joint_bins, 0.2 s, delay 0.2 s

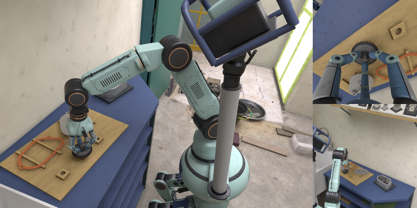R joints -30 18 90 -7 61 17, 440 247 930, 2 0 -100, 96 27 2, 25, tips 0 -20 147, 18 10 146, -18 10 146. Torso joints 153. Base. Camera 86 788 1607, 12 -80 -59, -97 -23 11

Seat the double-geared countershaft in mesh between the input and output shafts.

128 129 128 128 127 128 28 128 133 128 125 126 129 132 126 129 128 128 128 128
